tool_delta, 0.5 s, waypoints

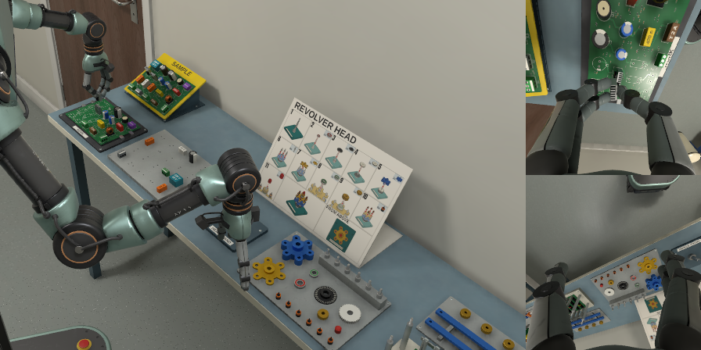R -1 1001 930, 0 100 0, -30 0 95, 126, tips 0 -75 146, 12 74 147, -12 74 147. L -477 1167 1797, -1 100 -4, -65 -4 -76, 5, tips 0 12 145, 12 -11 146, -12 -10 147. Base. Camera 1245, 4 64 77, 100 -6 0

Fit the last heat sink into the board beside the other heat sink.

R499500500 L464501531500499514495t500492497i500506498m500507498 B500500500
